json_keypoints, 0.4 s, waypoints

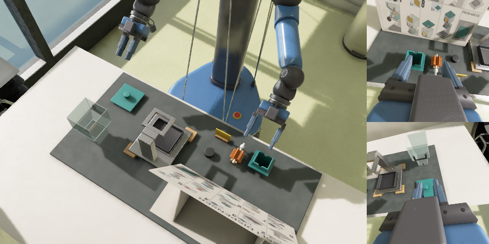R 428 -260 932, 81 -11 -58, -13 -99 0, 28. L 518 286 859, 80 -11 -59, -14 -99 0, 78. Base. Camera 1066 262 1806, -46 -21 -86, -41 91 0
{"right": {"points": [331.2, -247.2, 1001.2, 431.4, -236.2, 931.9, 425.3, -283.5, 931.9]}, "left": {"points": [421.9, 300.0, 930.3, 510.9, 237.9, 859.5, 524.5, 335.0, 859.3]}, "base": [0.0, 0.0, 0.000]}

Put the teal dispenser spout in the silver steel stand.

{"right": {"points": [331.3, -247.2, 1001.1, 431.6, -236.2, 931.9, 425.4, -283.5, 931.8]}, "left": {"points": [427.7, 341.4, 911.8, 516.0, 279.9, 839.5, 529.5, 377.0, 839.9]}, "base": [0.0, 0.1, 0.000]}
